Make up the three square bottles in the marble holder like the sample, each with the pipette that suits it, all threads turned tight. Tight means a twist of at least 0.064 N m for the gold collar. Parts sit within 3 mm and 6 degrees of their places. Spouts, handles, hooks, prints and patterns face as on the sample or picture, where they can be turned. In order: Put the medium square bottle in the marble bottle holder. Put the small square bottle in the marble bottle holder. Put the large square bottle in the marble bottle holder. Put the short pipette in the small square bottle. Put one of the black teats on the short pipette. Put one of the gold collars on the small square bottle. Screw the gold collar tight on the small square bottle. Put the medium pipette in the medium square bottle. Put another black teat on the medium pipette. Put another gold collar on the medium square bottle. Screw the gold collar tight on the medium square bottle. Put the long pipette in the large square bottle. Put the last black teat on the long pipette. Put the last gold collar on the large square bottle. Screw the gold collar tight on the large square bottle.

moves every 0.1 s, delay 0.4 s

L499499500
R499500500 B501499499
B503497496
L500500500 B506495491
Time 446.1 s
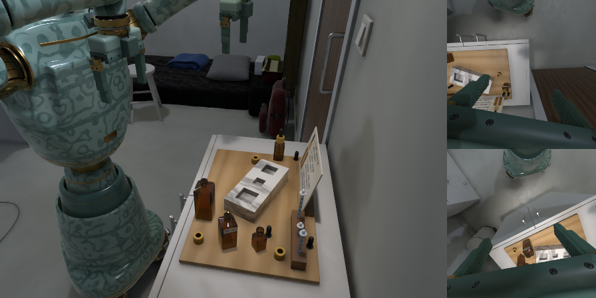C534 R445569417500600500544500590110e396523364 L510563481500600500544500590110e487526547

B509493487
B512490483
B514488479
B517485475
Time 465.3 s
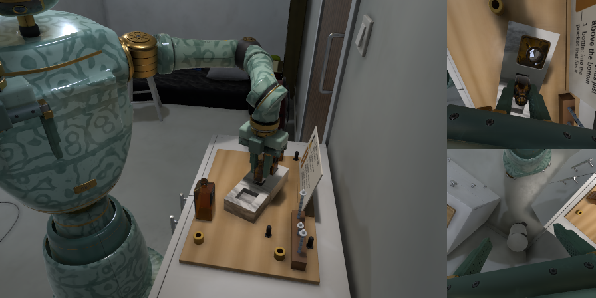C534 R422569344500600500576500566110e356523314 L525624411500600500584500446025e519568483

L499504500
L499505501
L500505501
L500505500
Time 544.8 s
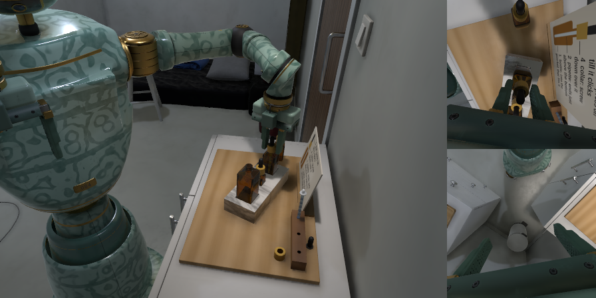C534 R422569344500600500576500566110e356523314 L533614424500600500582500443031e515562494

hold
L500500501500504500500
L500500501500523500500
L500500500500543500500
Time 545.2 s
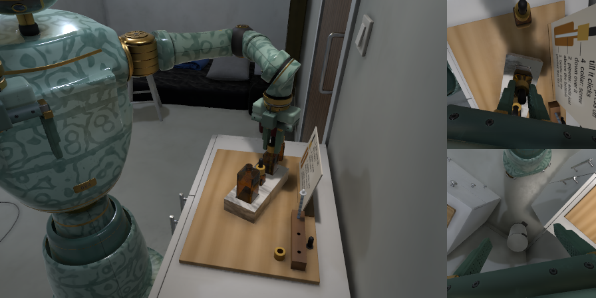C534 R422569344500600500576500566110e356523314 L533614424500600500583500444023e515562494

L499500500500552500500
L499500500500554500500
L499500500499555500500
L500500500499555500500
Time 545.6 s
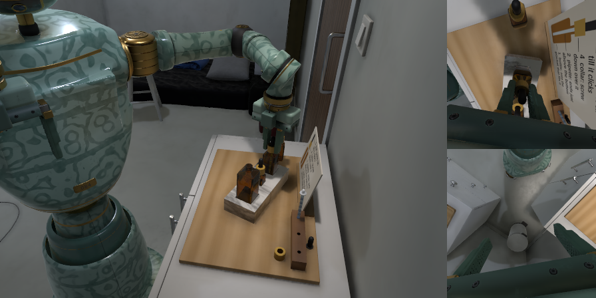C534 R422569344500600500576500566110e356523314 L534614424499600500567500426023e515562493

L500500500499555500500
L500500500499554500500
L499500500499554500500e500498500
L499500500499552500500
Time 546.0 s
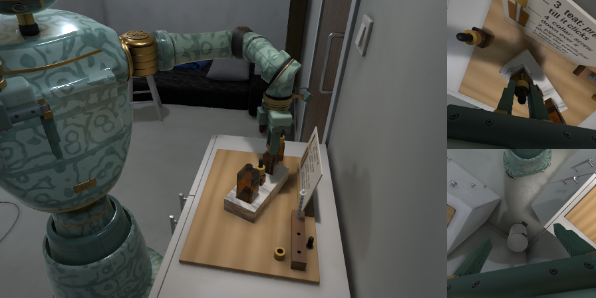C534 R422569344500600500576500566110e356523314 L533614424499600500492500400023e515563493

L499500500499539500500
L499500500499526500500
L499500500499521501500
L500500500499520501500
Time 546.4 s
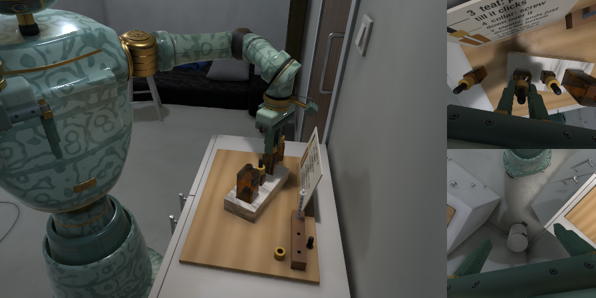C534 R422569344500600500576500566110e356523314 L534614424500600501417500445023e515563493

L499500500500519500500
L499500499500519500500
L499500499499519501500
L499500500499518501500
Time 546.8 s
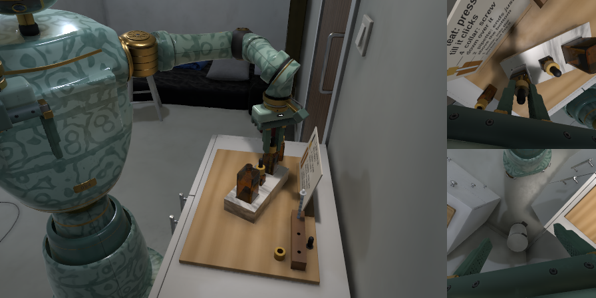C534 R422569344500600500576500566110e356523314 L534614424500600500403500477023e515564493

L499500500499514501500
L499500500499509501500
L499499500500496500500
hold
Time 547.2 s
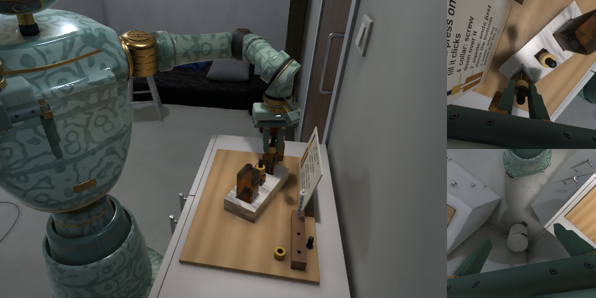C534 R422569344500600500576500566110e356523314 L534614424500600501400500502023e515564493

hold
hold
hold
L500499500500500500513
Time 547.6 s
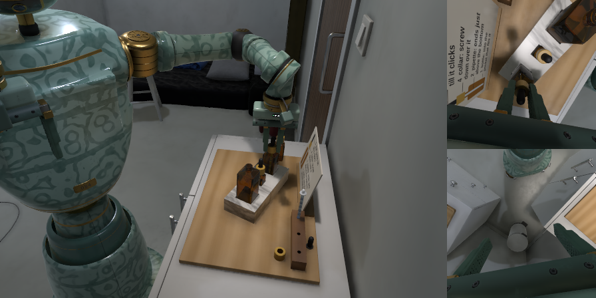C534 R422569344500600500576500566110e356523314 L534614424500600501400500507023e515564493

hold
hold
hold
L499494501
L499481501499500500500
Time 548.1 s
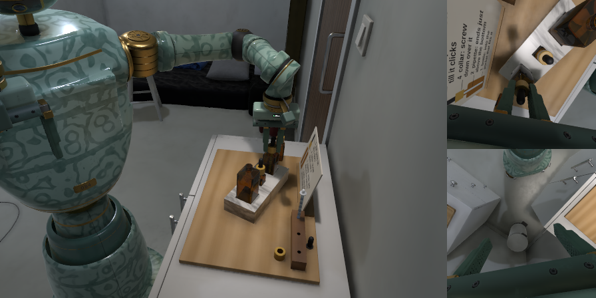C534 R422569344500600500576500566110e356523314 L534614424500600501400500507036e515564493

L500470497499493500500
L502467492500479500500
L505473485500466500488
L507484477500455501500
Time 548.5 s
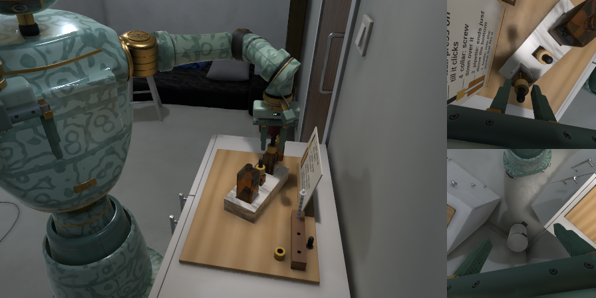C534 R422569344500600500576500566110e356523314 L534609424500600500400500506036e515564493

L507494472500450501500
L507499471500449500500
L508501471501448499500
L508503471501449499500e505491472
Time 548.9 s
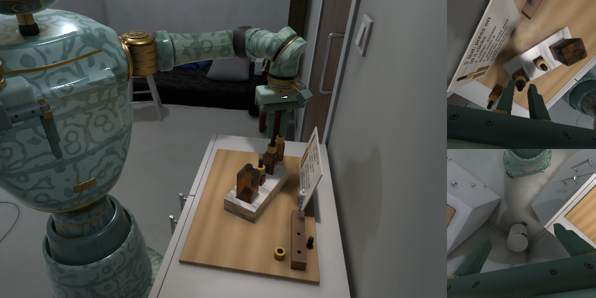C534 R422569344500600500576500566110e356523314 L536600418500600500408500461024e518561486

L508503471500448500500
L508504472499448500500
L508505472500448499500
L508506471500449499500
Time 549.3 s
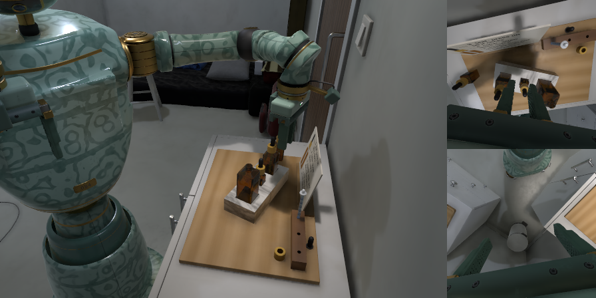C534 R422569344500600500576500566110e356523314 L539600405500600501462500408024e521558473

L508507471500449499500
L508509472500448500500
L507510477499454500500
L504511485499466499500
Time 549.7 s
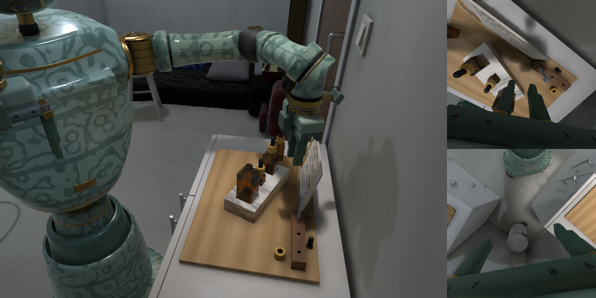C534 R422569344500600500576500566110e356523314 L543602392500600500537500407024e522555461

L502510493500478499500
L500506498500490500500
hold
hold
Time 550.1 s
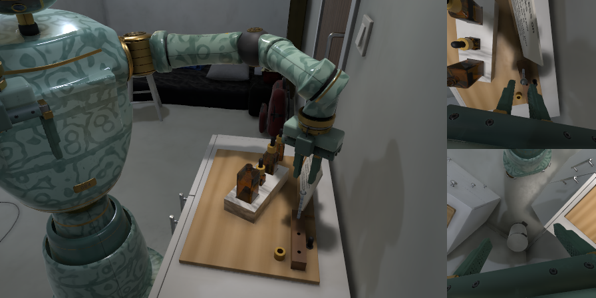C534 R422569344500600500576500566110e356523314 L546607382500600500587500450024e521554450

hold
L500499500
L500500500
L499507500
L499515500e500502501
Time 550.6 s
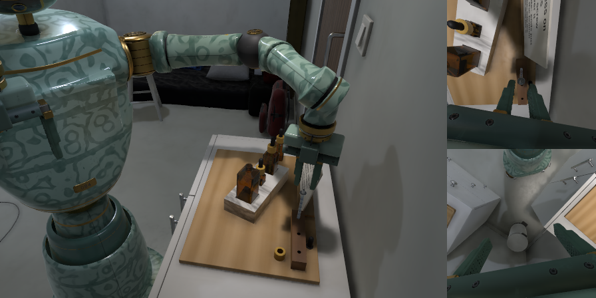C534 R422569344500600500576500566110e356523314 L546609382500600500591500458024e521554449

L499513500e500502500
L499505500500500500476
hold
hold
hold
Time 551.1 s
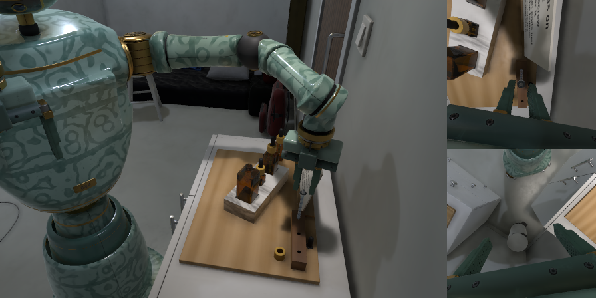C534 R422569344500600500576500566110e356523314 L546613381500600500591500458021e521555449

L500498500
L500488500
L499475501500498500500
L494465503500486500500
L489460506500471500500
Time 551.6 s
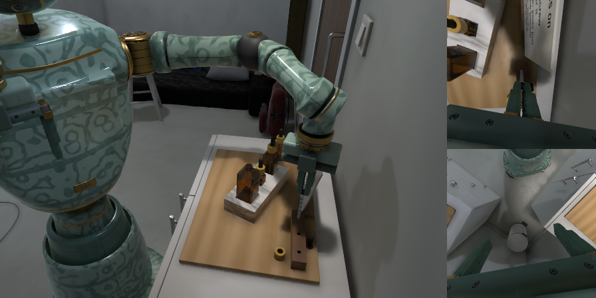C534 R422569344500600500576500566110e356523314 L546613382500600500591500458005e521556449

L483461510500460500500
L477463514500454500500
L472466516501451501500
L471468517501451501500
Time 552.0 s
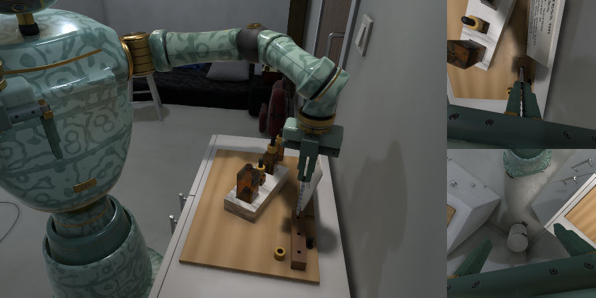C534 R422569344500600500576500566110e356523314 L544600383500600500598500478005e520548451

L469470517500451501500
L468472517500450501500e487468520
L468477518501453501500e487473518
L468483517501457501500e491484517
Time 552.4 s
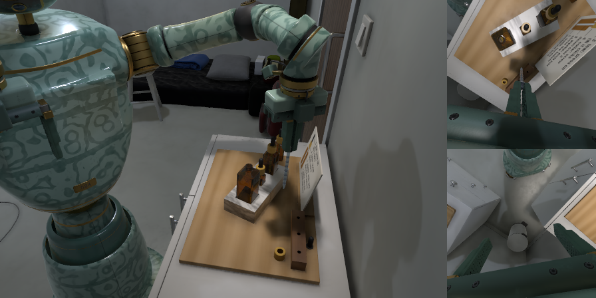C534 R422569344500600500576500566110e356523314 L533585389501600500588499547005e518536459

L477496512500467501500e498498513
L489508506500478501500e503507506
L497510502500489501500
hold
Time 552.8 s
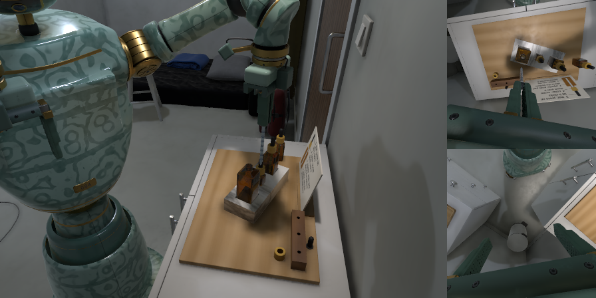C534 R422569344500600500576500566110e356523314 L518575396501600500532500595005e513526468

hold
L499499501500500500500
hold
L500504500
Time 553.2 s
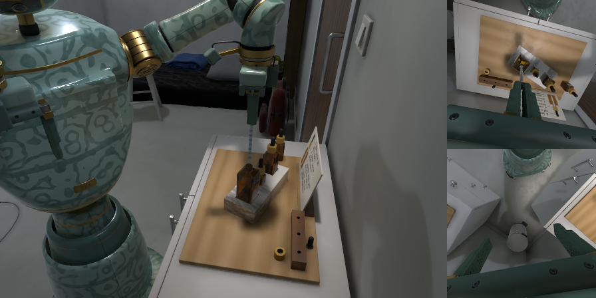C534 R422569344500600500576500566110e356523314 L516578397500600500518500598005e514528469

L500509500
L500514500
L499518501
L499523501
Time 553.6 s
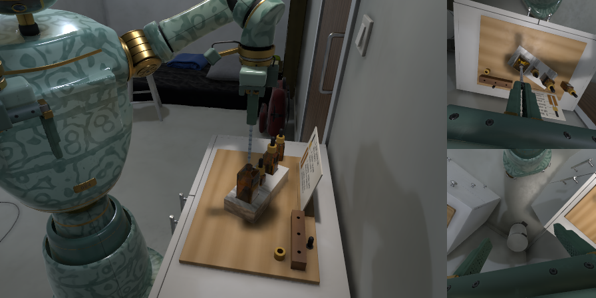C534 R422569344500600500576500566110e356523314 L516578397500600500517500598005e514528469

L500528500
L500530500
L499530500
L499527501
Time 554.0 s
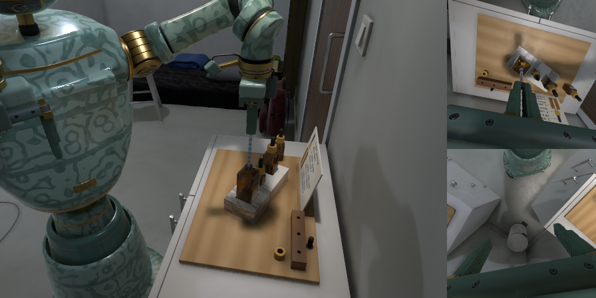C534 R422569344500600500576500566110e356523314 L516587397500600500518500598005e516532469

L499523501
L499518500
L499513500
L500506500
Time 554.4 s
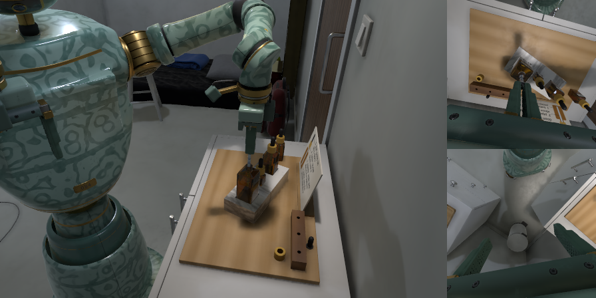C534 R422569344500600500576500566110e356523314 L516601397500600500517500598005e518537469

hold
hold
hold
hold
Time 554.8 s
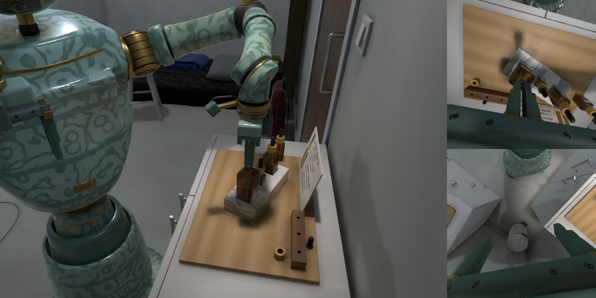C534 R422569344500600500576500566110e356523314 L516606397500600500518500598005e519540468

L499500501500500500515
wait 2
L500499500
L501494499
L503484498500500499500
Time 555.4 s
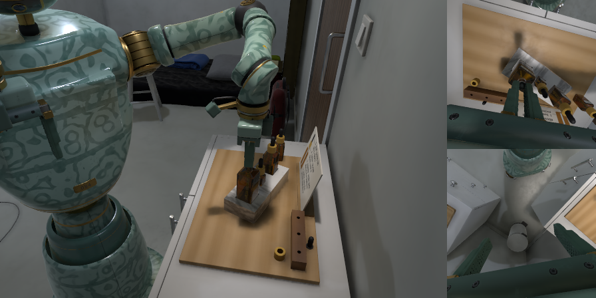C534 R422569344500600500576500566110e356523314 L516606397500600500518500598020e519540469

L510483491500500499506
L523493479500500498500
L534507469499500497500
L540520464499500497500
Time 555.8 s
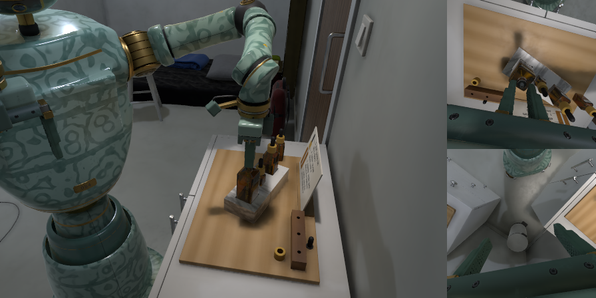C534 R422569344500600500576500566110e356523314 L517601396501600500518500598022e518539468

L541528464499500497500
L540534465499500496500
L538538466499500496500
L536541468498500496500
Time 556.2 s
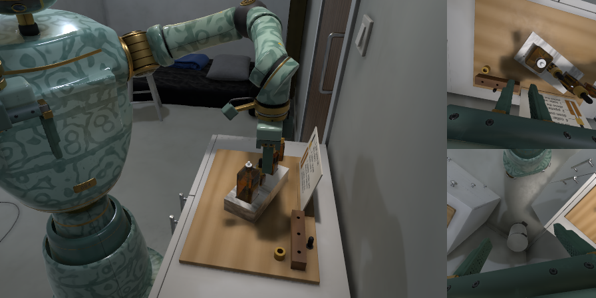C534 R422569344500600500576500566110e356523314 L530605385503600500517500598026e519540456

L529539475498500496500
L518532485
L508522493
L503511498
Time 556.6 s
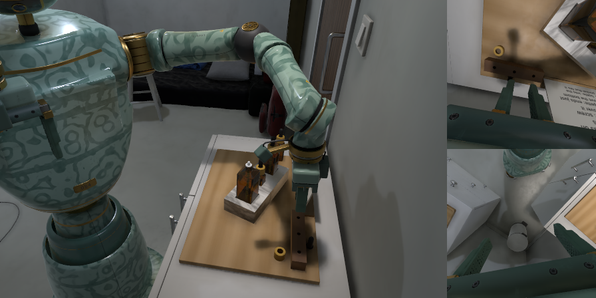C534 R422569344500600500576500566110e356523314 L546620370507600499517500599026e517552437

hold
hold
L499499500500500499500
hold
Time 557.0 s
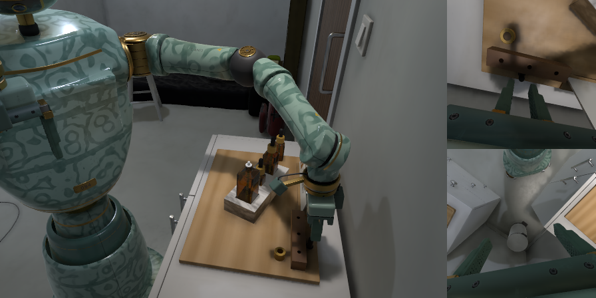C534 R422569344500600500576500566110e356523314 L552630366509600498517500599026e516560430

hold
L500506500
L499512500
L499515500
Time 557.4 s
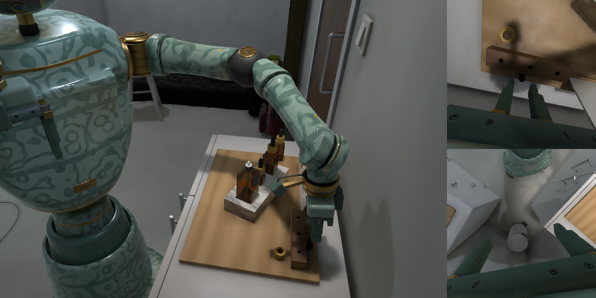C534 R422569344500600500576500566110e356523314 L551630366510599498517500599026e516559431

L500512500
L499508500e499501498
L499503501500500500474
L500500500
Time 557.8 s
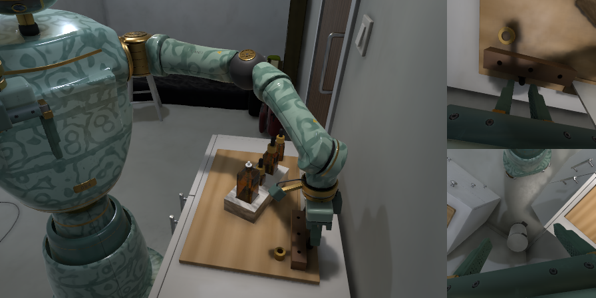C534 R422569344500600500576500566110e356523314 L551635366510599498517500599026e515562430

hold
hold
L500497501
L500486501
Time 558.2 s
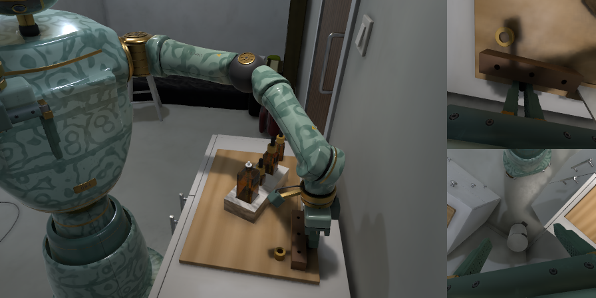C534 R422569344500600500576500566110e356523314 L551637366510599499517500599011e515562429

L499473501
L498461501
L496455503
L487455513
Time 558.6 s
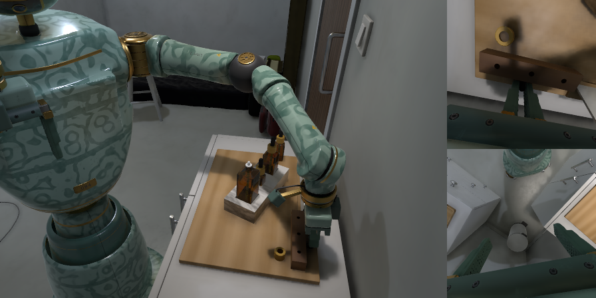C534 R422569344500600500576500566110e356523314 L552635366510599498517500599010e515561430

L476459524
L468462532e505467541
Re501500500 L463465535e502471543
L460467537e500478544
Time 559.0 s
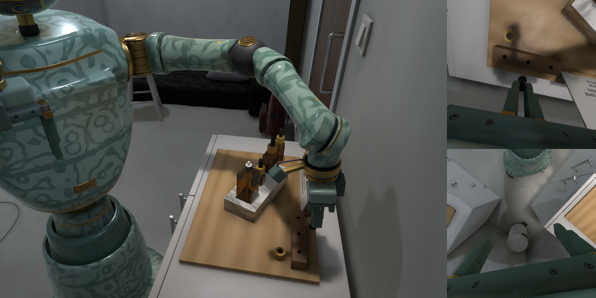C534 R422569344500600500576500566110e356523314 L548615370511599498517500599010e517551436

L460472539e498483542
L461478538e496485539
L464485535
L474499524
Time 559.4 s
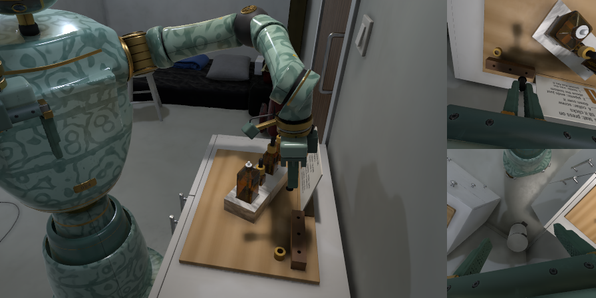C534 R422569344500600500576500566110e356523314 L534601382511599497517501598010e518539455

L487511512
L496510504
hold
hold
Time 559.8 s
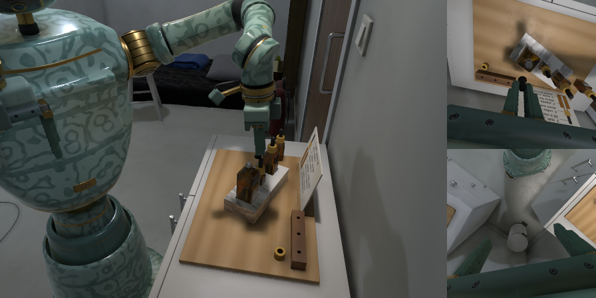C534 R422569344500600500576500566110e356523314 L519595396511599497517501598010e517535469

hold
L499500500
L499501500
L498502500
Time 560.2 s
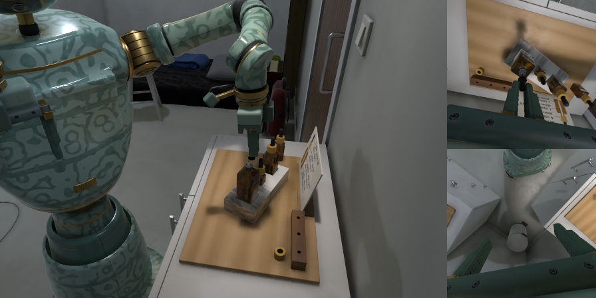C534 R422569344500600500576500566110e356523314 L518598397510599498517500599010e517536470

L497502500
L497502500
L497503500
L498504501
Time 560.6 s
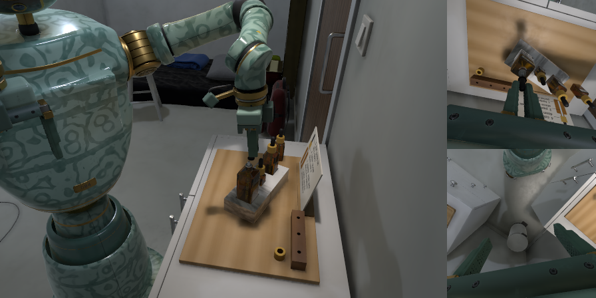C534 R422569344500600500576500566110e356523314 L518599397510599498517500599010e517536470

L499504501
L500504501
L500505500
L500505500
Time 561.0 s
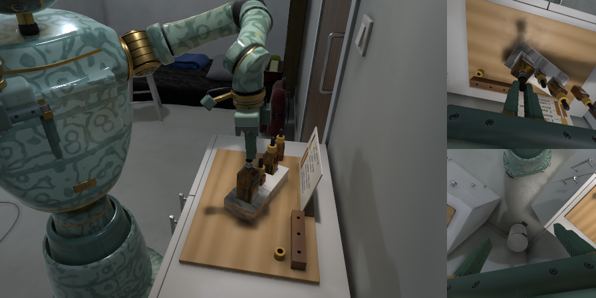C534 R422569344500600500576500566110e356523314 L517600397510599498517500599010e517537469

L500504500
L500504501
L500506501
L500508501
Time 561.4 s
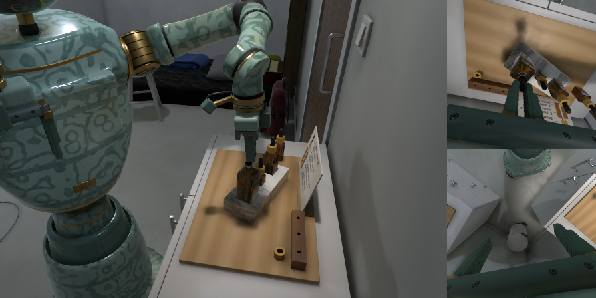C534 R422569344500600500576500566110e356523314 L517602397510600498517500599010e518538469

L500510501
L500512501
L500513501
hold
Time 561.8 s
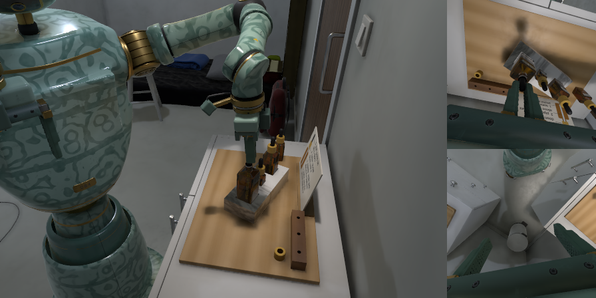C534 R422569344500600500576500566110e356523314 L517602397510599498517501598010e518538469

hold
hold
L500505501
L500500501501500500516
hold
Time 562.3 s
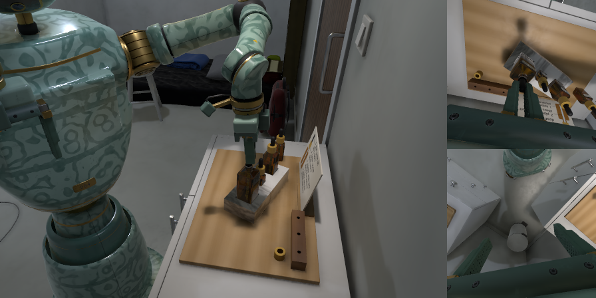C534 R422569344500600500576500566110e356523314 L517603397510599498517501599010e518539469

L500499500
hold
L500497500
L500487500
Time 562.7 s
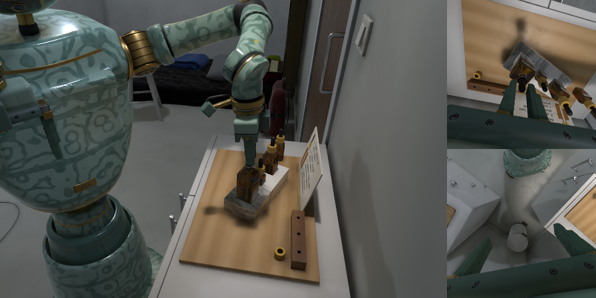C534 R422569344500600500576500565110e356523314 L517603397510599499517500598026e518538469

L500475499500500501514
L501472494
L504479487500500501500
L510500474500500502500
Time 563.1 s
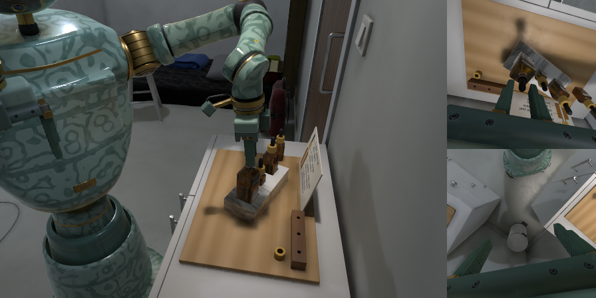C534 R422569344500600500576500566110e356523314 L517601397510599499517500599026e518537469

L515521462500500502500
L517535458500500502500
L517541458500500503500
L516545460
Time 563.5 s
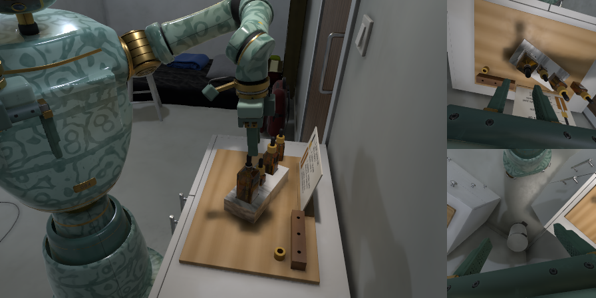C534 R422569344500600500576500566110e356523314 L520594391508600499517500598040e517534463

L514547463500500502500
L513548466500500502500
L511547470499500502500
L508540479
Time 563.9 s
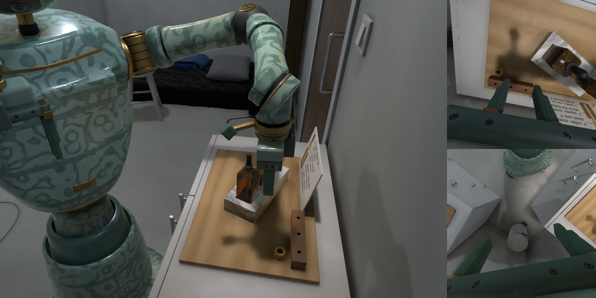C534 R422569344500600500576500566110e356523314 L528613371503600500517499599040e517543443

L504529490499500500500
L501515497
hold
hold
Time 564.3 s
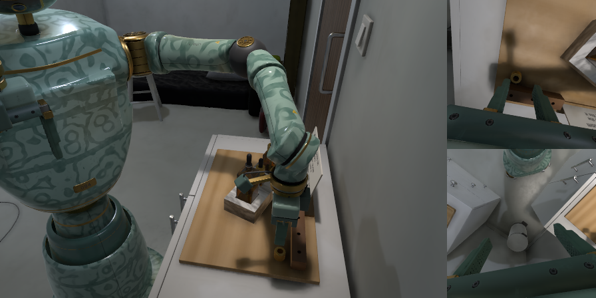C534 R422569344500600500576500566110e356523314 L532630360500600501517499599040e514557428

hold
hold
L501500501
hold
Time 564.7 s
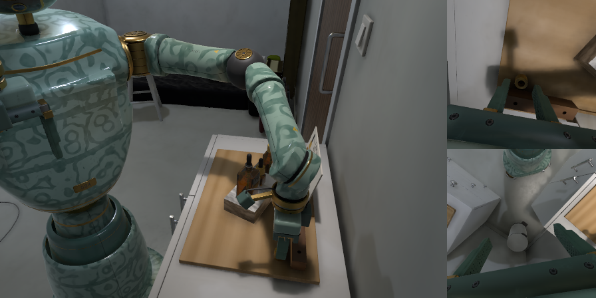C534 R422569344500600500576500566110e356523314 L532634359500600500517500598040e514559427

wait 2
L499506500
L499512500
L499514500
L499512500
